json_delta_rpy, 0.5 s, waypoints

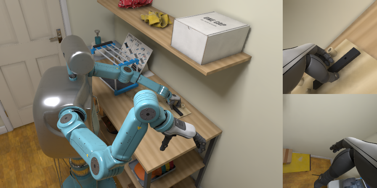R 439 -514 554, 9 -1 -100, 98 -17 9, 96, tips 15 -12 123, 21 106 124, 4 106 125. L 703 247 27, 10 4 -99, -92 -37 -10, 35, tips 15 -22 125, 21 -72 126, 4 -72 125. Base. Camera 223 -934 1122, 14 77 -62, 99 -15 4

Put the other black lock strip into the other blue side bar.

{"right": {"position": {"x": 0.1, "y": 0.1, "z": 0.0}}, "left": {"position": {"x": 0.2, "y": 0.5, "z": -3.4}, "rotation": {"roll": 0.0, "pitch": -0.1, "yaw": 0.1}, "grip": 0.24, "thumb": {"thumb_x": 0.0, "thumb_y": -5.9, "thumb_z": 0.0}, "index": {"index_x": 0.0, "index_y": 7.0, "index_z": 0.0}, "middle": {"middle_x": 0.0, "middle_y": 5.0, "middle_z": 0.0}}}
